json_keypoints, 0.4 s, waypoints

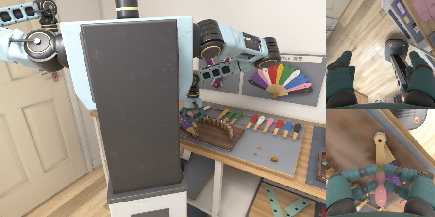R 308 -264 850, 0 0 -100, 11 99 0, 7, tips 19 -12 109, 19 11 109, -19 14 109, -19 -14 109. L 362 307 1165, 0 0 -100, 0 -100 0, 112, tips 19 66 131, 19 -66 131, -19 -66 131, -19 66 131. Base. Camera -574 8 1322, 91 -13 -40, -16 -99 -5
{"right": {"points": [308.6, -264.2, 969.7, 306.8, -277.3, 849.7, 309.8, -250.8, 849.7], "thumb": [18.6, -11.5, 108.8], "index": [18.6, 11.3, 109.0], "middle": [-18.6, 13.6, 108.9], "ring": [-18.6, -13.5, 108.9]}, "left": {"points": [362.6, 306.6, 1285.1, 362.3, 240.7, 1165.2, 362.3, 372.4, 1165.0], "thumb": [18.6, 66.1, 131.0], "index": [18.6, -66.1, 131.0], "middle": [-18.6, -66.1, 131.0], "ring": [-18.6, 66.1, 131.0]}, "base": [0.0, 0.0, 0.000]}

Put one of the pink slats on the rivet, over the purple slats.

{"right": {"points": [308.9, -264.2, 937.7, 307.2, -274.0, 817.7, 309.4, -254.1, 817.7], "thumb": [18.6, -10.5, 107.8], "index": [18.6, 8.4, 106.5], "middle": [-18.6, 8.7, 106.0], "ring": [-18.6, -10.5, 106.9]}, "left": {"points": [362.2, 306.1, 1285.3, 362.0, 240.1, 1165.4, 362.0, 371.8, 1165.2]}, "base": [-0.2, -0.2, 0.000]}
